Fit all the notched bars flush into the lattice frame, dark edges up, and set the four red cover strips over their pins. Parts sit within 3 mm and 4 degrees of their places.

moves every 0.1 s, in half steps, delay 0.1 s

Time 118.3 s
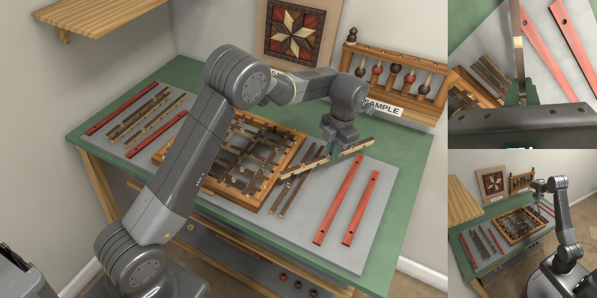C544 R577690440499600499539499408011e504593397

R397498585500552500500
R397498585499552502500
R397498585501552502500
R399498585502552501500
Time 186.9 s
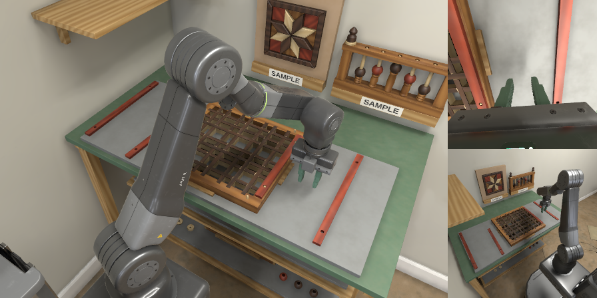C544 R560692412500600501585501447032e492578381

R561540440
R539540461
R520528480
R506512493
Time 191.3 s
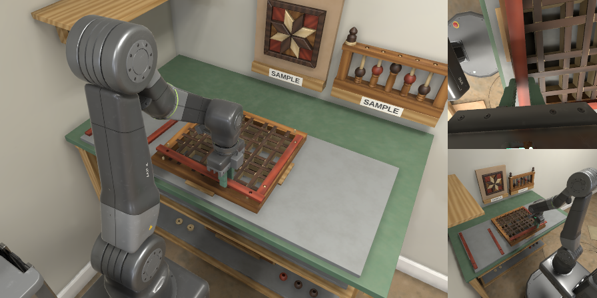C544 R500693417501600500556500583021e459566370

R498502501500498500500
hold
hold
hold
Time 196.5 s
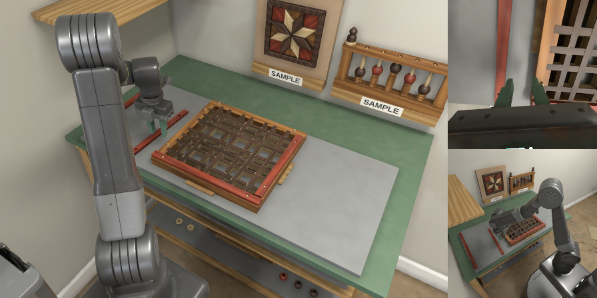C544 R444694471500600500591500458032e440577400

R477528523501520502500
R494514507501508502500
hold
hold
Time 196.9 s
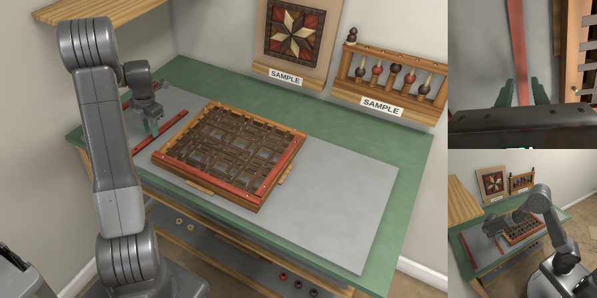C544 R437700478500600500581500441032e436582407

hold
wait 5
R504504499
R504512501
R504518501
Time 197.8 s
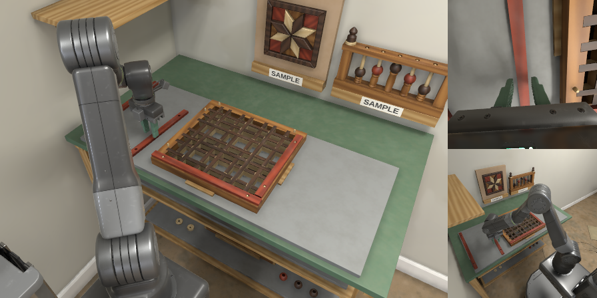C544 R437701479500600500581500441032e436582408

R502518499
R501514496
R501508498
R501504498
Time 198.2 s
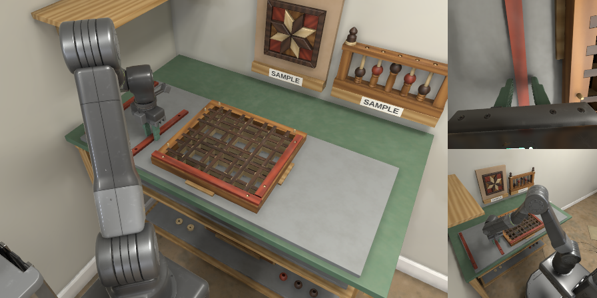C544 R438705479500600500581500441032e436584410

hold
hold
R501498498500500500468
hold
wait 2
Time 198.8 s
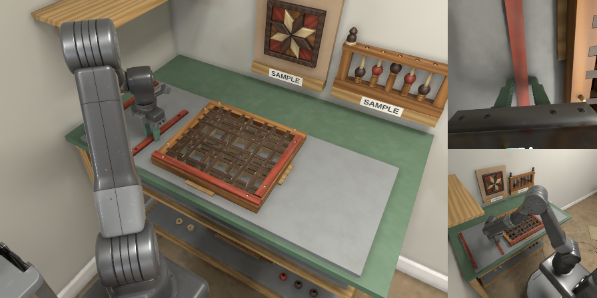C544 R438706479500600500581500441032e435584411

hold
hold
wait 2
R509480496
R524458496500498500500
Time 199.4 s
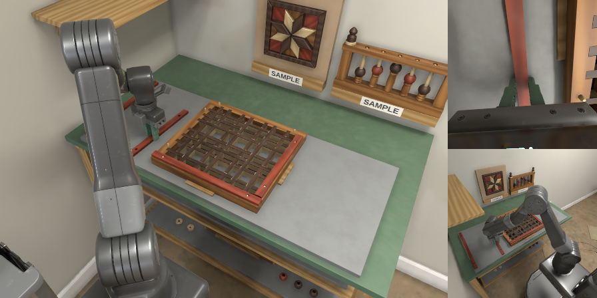C544 R438705479500600500581500441021e435584411

R557436496500496500500
R585430498500494500500
R602454496500492500500
R599486495501492498500
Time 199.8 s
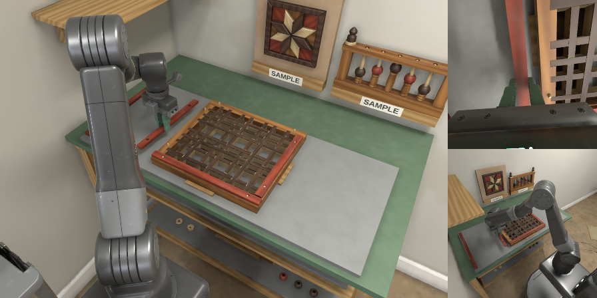C544 R451693479499600500583501444021e442580405

R571506498
R538508498501498498500
R513504497
R503500497
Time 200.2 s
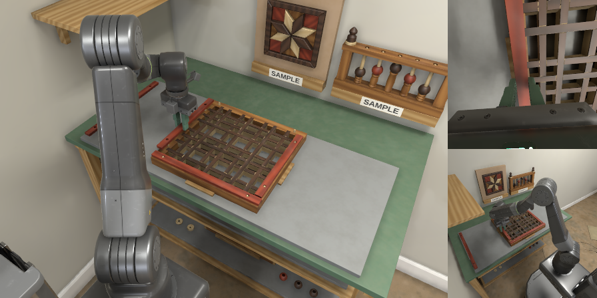C544 R464694478500600500585500447021e448580405

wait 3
R498500499
R498502499
R499506498
R501508498
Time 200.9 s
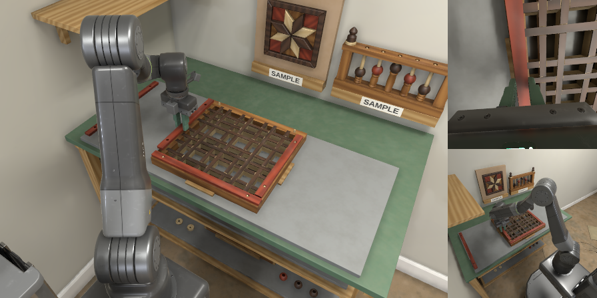C544 R464694478500600500585500447021e448580406

R501510498
R501508498
R501508496
R501510498499500502500
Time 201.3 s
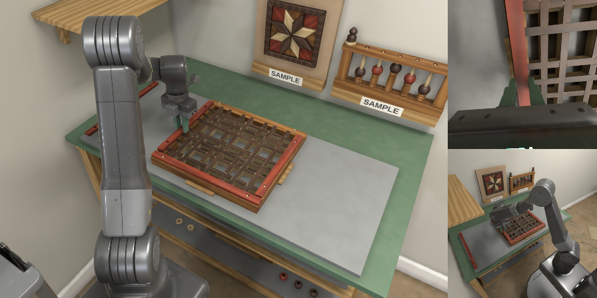C544 R464696478500600500585500447021e448581407

R501510498
R501506498
hold
hold
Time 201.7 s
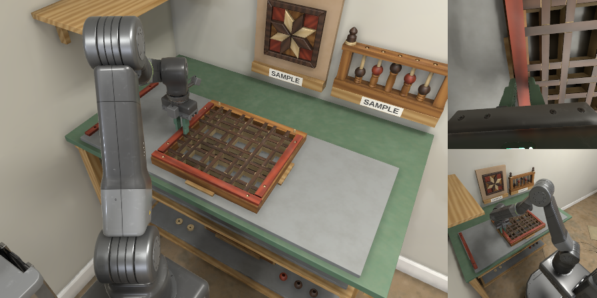C544 R464698478500600500585500447021e448581408

R501498498
hold
hold
hold
R501498498500500500511
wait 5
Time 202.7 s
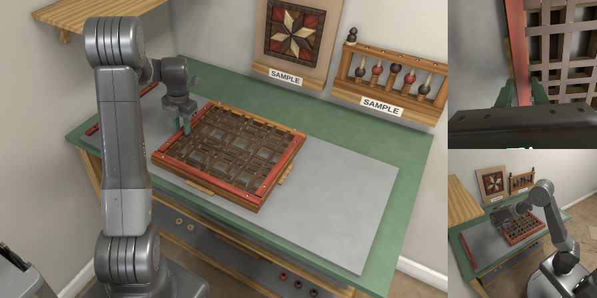C544 R464698478500600500585500447032e448581408

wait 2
R501490496
R501482498
R496480499
R487484501
R464490509
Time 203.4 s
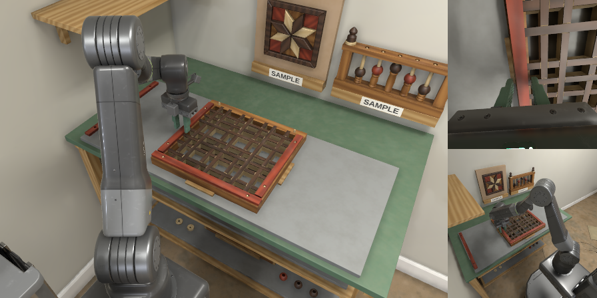C544 R464696478500600500585500447032e448580407

R437494521
R409498530
R389498535
R380500539
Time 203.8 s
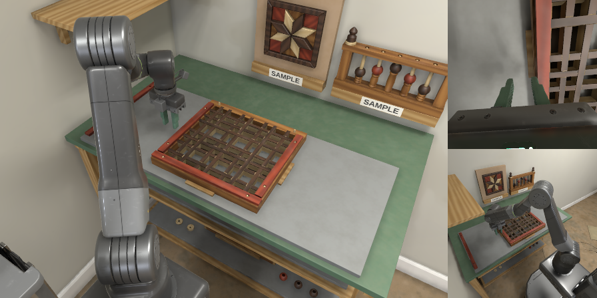C544 R451694483500600500585500447032e443582408

R378498540
R380498541
R380498539
R380500539
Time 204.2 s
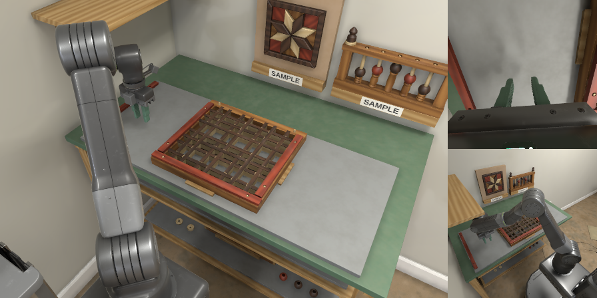C544 R425694492500600499585500447032e430587413

R382502539
R393514536
R412526528
R442528518
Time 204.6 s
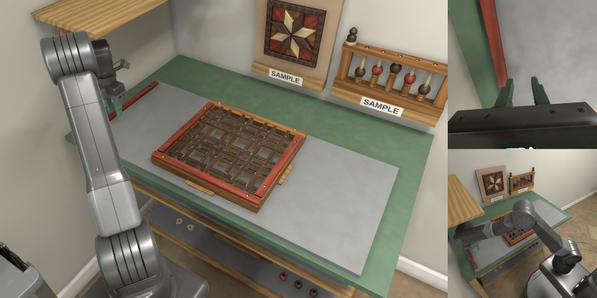C544 R401696501500600499585500447032e418596419

R469520508
R491510502502500501500
R498502499
hold
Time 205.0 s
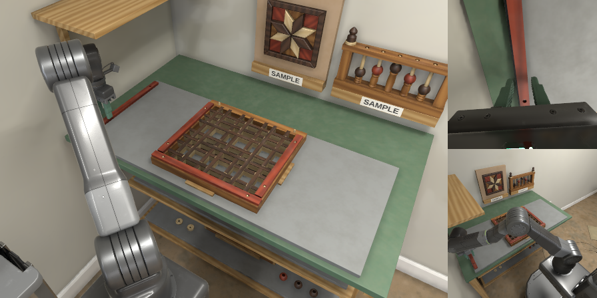C544 R392701504500600500585500447032e413602423

hold
R501506496
R501512496
R501516498
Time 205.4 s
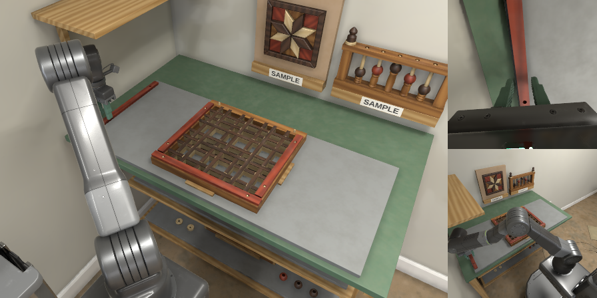C544 R392702504500600500585500447032e413602423

R501516498
R501514498
R501508498
hold
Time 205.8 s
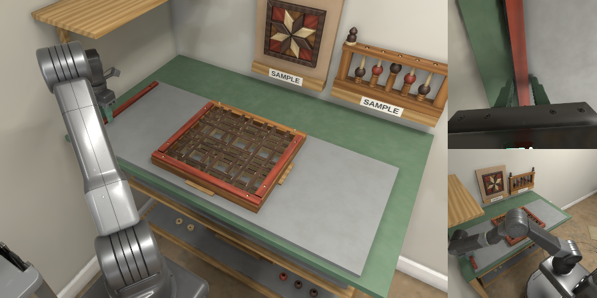C544 R392705504500600500585500447032e412603424

hold
R501498496500498500468
hold
R501498498500500500500
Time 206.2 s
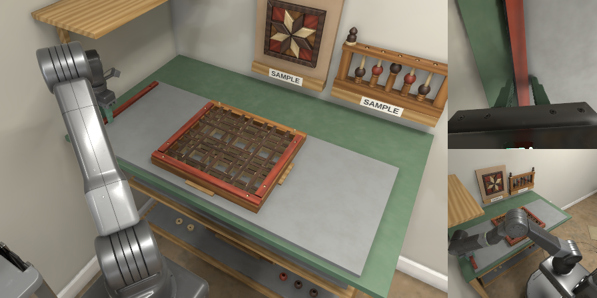C544 R392706504500600500585500448029e412603424

hold
hold
hold
R509482498500504500500
R523466498500510500500
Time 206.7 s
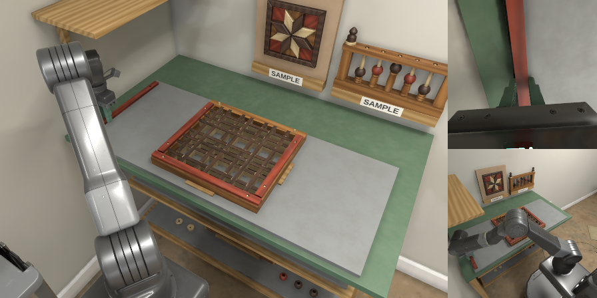C544 R392705504500600500585500447021e412604424

R556456500502520501500
R588460503500534500500
R616472506500544500500
R633488506500550500500
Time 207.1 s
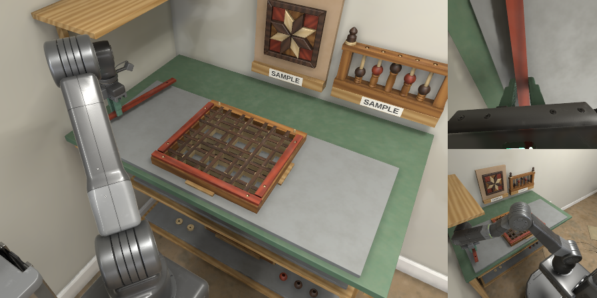C544 R406697504500600500573500432021e419598422

R639490506501554498500
R639486506501554498500
R639480506501554498500
R639480506500554500500
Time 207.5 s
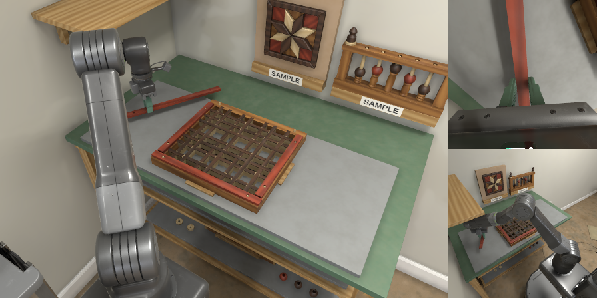C544 R435695506500600500541500409021e433595423

R639488506500554500500
R637494505501554498500
R637498505501554498500
R639498506501554498500
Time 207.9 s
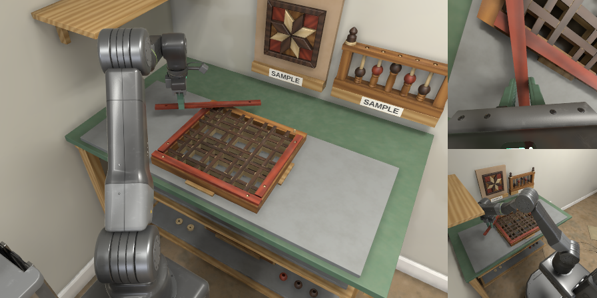C544 R465693507500600500502500400021e447595424

R639498506501554498500
R635498505501552498500
R623498505501546498500
R603500502500540500500
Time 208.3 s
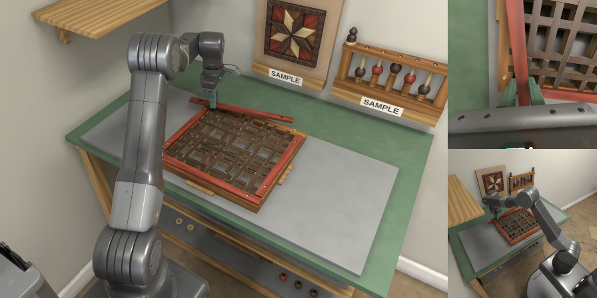C544 R494693509500600500463500407021e461599428

R568500501502526499500
R535500499501514498500
R511498499
R502498499
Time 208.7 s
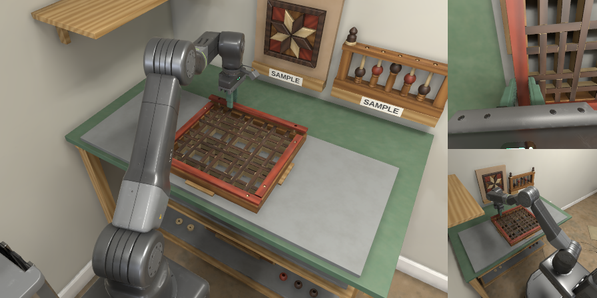C544 R507694509500600500448500415021e469604430

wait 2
R499500498
R499504498
R499508498
R499508498
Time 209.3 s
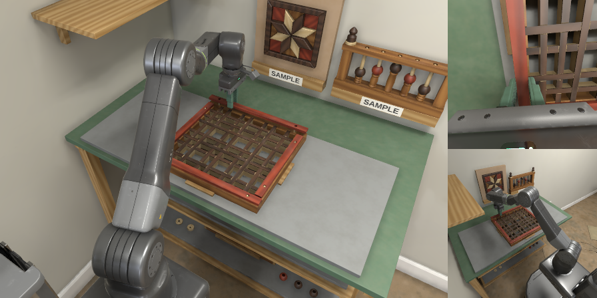C544 R507694509500600500448500415021e470604430

R499508498
R499508498502500501500
R501510498
R501508498
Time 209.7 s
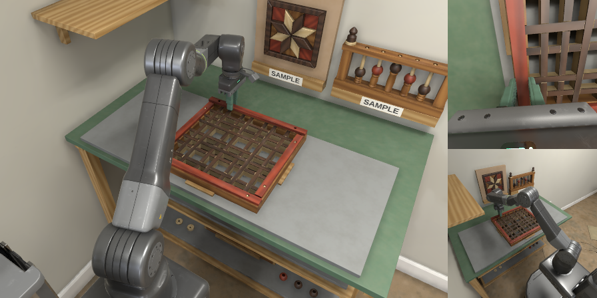C544 R507697509500600500448500415021e470605430

R501508498499500502500
R501506498
R501504498501500502500
hold
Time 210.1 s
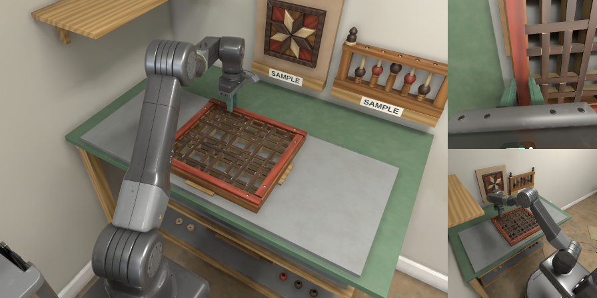C544 R507698509500600500448500415021e470605431

hold
R501498498500500500500
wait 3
R501498498500500500510
R501498498500500500508
hold
hold
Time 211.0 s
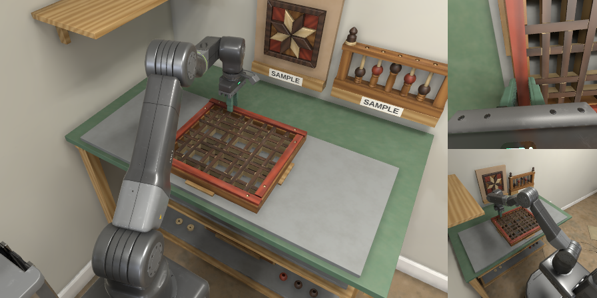C544 R507698509499600500448500415021e470605431

hold
hold
hold
hold
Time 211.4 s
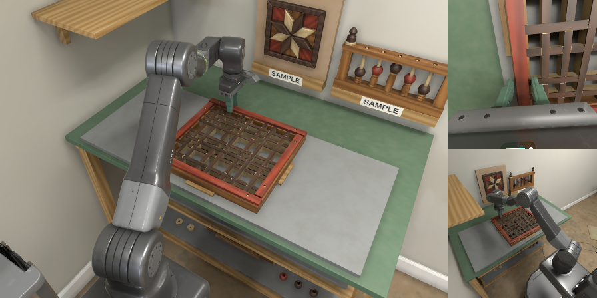C544 R507698509499600500448500415030e470605431

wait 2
R499490498502500501500
R499476496
R498442485
R496408470
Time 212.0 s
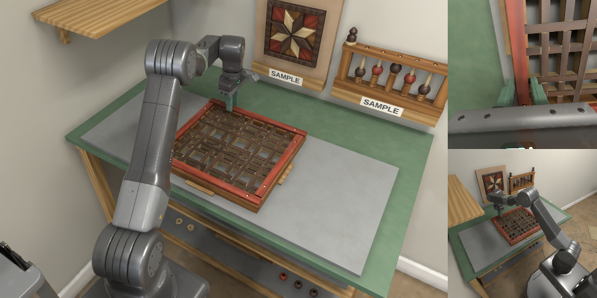C544 R507696509499600501448500415029e470604430

R491388446
R487390424500500500521
R483400407
R481412392
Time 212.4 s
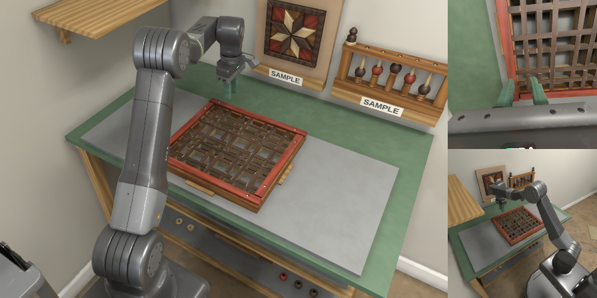C544 R505675499499600501448501415029e467590417

R481426383498500499500
R479436377
R478446372
R476452370
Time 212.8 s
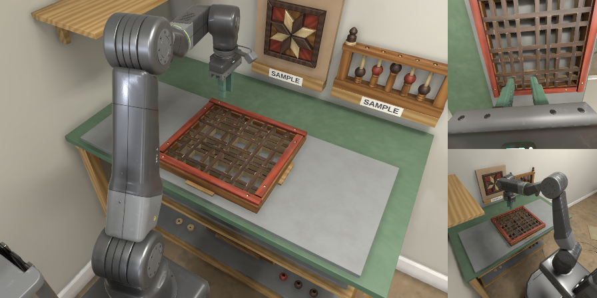C544 R500659475500600501448501415029e461574394

R479460377
R481468392
R487482424
R492492459
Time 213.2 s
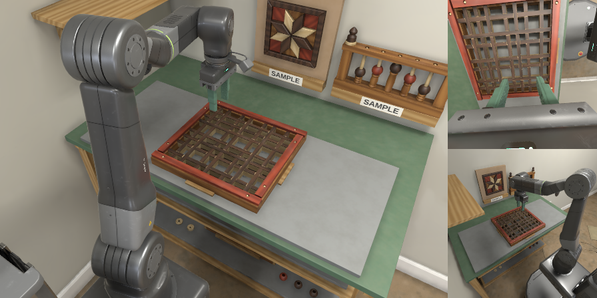C544 R496650450500600501448501415050e455566370

R496498484
R499498496498500499500
hold
hold
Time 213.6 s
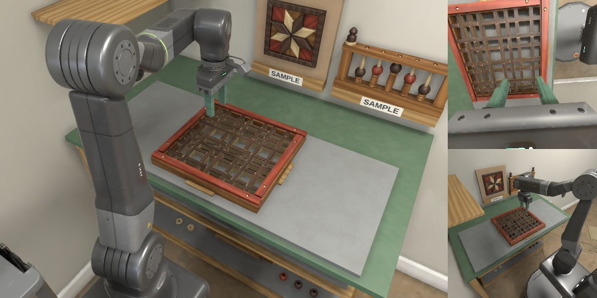C544 R495649444500600500448500415050e454565365

hold
hold
hold
R498500499
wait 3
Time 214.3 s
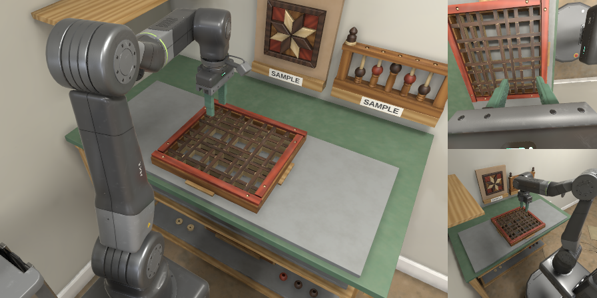C544 R494649445500600500448500415050e454565365

hold
hold
hold
hold
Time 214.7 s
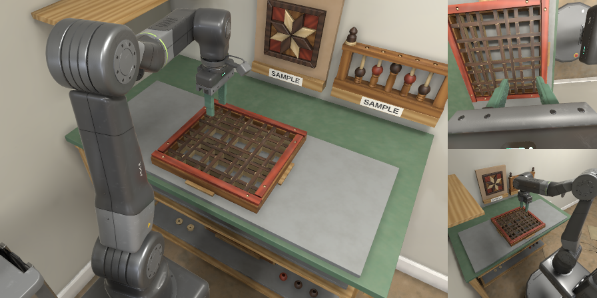C544 R494649445500600500448500415050e454565365

hold
hold
hold
hold
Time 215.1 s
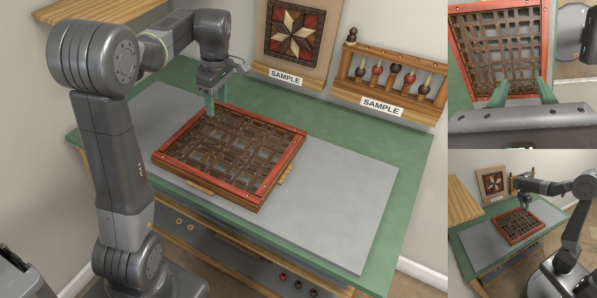C544 R494649445500600500448500415050e454565365

done
